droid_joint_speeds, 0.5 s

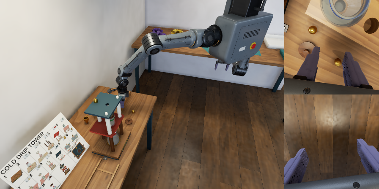R joints -6 -11 38 107 -38 -97 34, 329 -379 791, 0 1 -100, 58 82 0, 94. L joints -19 99 -39 78 -29 15 -29, 237 731 852, 7 5 -100, 89 -45 4, 46. Torso joints 487. Base. Camera -756 1069 1763, 70 -35 -62, -46 -89 -1

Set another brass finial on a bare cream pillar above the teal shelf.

[0.00, 0.00, 0.00, 0.00, 0.00, 0.00, 0.00, 0.00, -0.02, -0.46, 0.10, -0.51, 0.00, -0.06, -0.85, 0.52, 0.000, 0.000, 0.000, 0.000]
